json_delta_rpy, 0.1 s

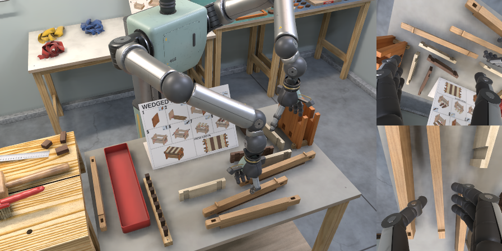R 618 -106 949, -4 0 -100, -96 29 4, 44, tips 0 -32 145, 23 30 147, 0 30 147, -23 30 147. L 592 122 1133, 0 0 -100, 0 -100 0, 126, tips 0 76 145, 23 -74 147, 0 -74 147, -23 -74 147. Base. Camera 1126 -832 1995, -58 49 -65, 67 74 -3

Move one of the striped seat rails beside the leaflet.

{"right": {"position": {"x": 0.4, "y": 0.4, "z": -6.5}, "grip": 0.33, "thumb": {"thumb_x": 0.0, "thumb_y": 2.0, "thumb_z": 0.0}, "index": {"index_x": 0.0, "index_y": -1.9, "index_z": -0.5}, "middle": {"middle_x": 0.0, "middle_y": -1.9, "middle_z": -0.5}, "ring": {"ring_x": 0.0, "ring_y": -2.0, "ring_z": -0.5}}}
